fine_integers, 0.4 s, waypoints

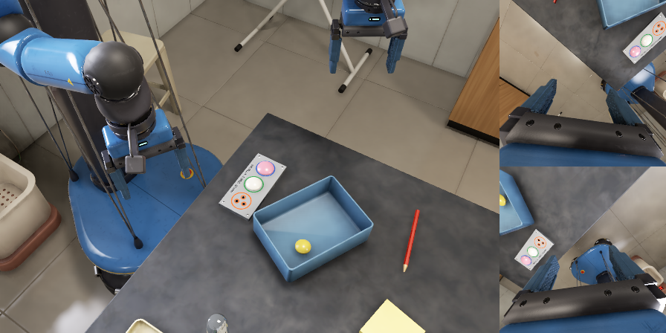R 442 -223 941, 9 0 -100, -51 -86 -4, 94. L 613 161 1015, 5 -1 -100, -82 -57 -3, 94. Camera 834 -479 1543, -37 49 -79, 80 60 0
44156,-22317,94057,-30051,8255,-1376,9400,61289,16068,101454,-27674,14573,-690,9400

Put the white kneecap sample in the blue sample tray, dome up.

44093,-22273,91171,-30048,8254,-1388,9400,61191,16085,98548,-27671,14571,-703,9400
